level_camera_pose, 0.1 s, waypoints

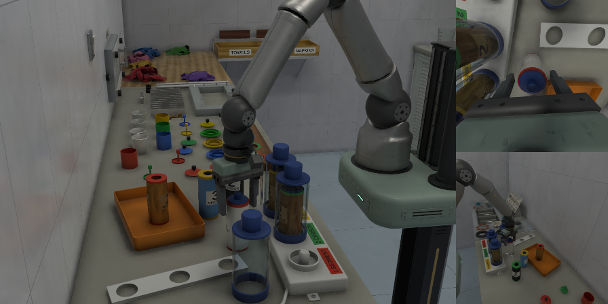R 23 550 1040, 0 100 0, -87 0 -50, 74. Base. Camera 660, 0 37 93, 100 0 0
R506637510500600500413500450074 B500500500

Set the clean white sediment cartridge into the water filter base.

R506637510500600500413500450044
